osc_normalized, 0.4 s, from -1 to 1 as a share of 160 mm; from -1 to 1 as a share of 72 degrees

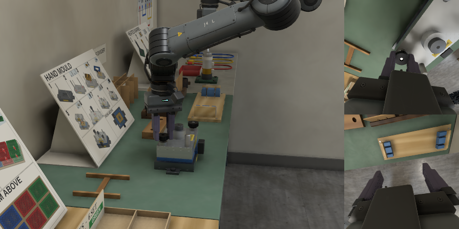R 250 -199 283, 0 0 -100, 0 -100 0, 94. L 336 330 97, 0 0 -100, -91 -41 0, 29. Base. Camera 148 1473 536, 13 -94 -31, -99 -14 1

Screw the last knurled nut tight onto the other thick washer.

[0.000, 0.000, 0.000, 0.000, 0.000, 0.000, -1.00, 0.000, 0.007, -0.001, 0.001, -0.006, -0.713, 0.98, 0.000, 0.000, 0.000]
